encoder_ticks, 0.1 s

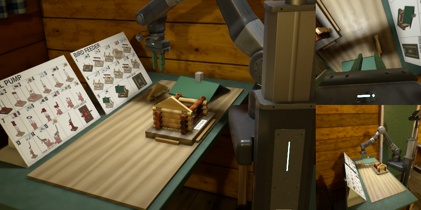R joints -54 44 77 0 59 -82, 434 407 172, -1 0 -100, 70 71 0, 34. Torso joints 443. Base. Camera -1163 256 669, 92 10 -39, 8 -100 -6
1434,2554,2919,2053,2720,1118,34,443,0,0,2048

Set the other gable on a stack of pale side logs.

1461,2619,2855,2046,2720,1004,34,443,0,0,2048
